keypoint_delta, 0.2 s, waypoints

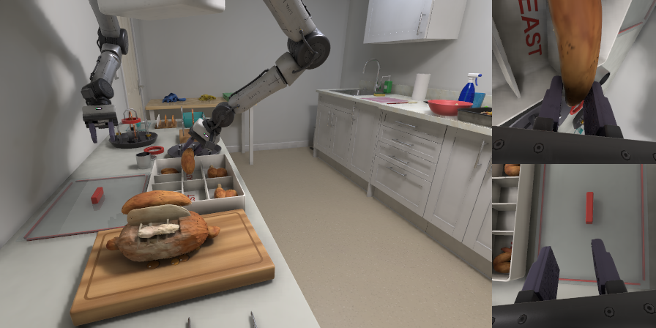R -455 226 833, 27 72 -64, -92 0 -39, 40. L -195 292 899, -70 71 5, -71 -70 -11, 26. Base. Camera 393, 0 36 93, 100 1 0

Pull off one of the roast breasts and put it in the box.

R500500500 L502520501501499498492493498 B500500500
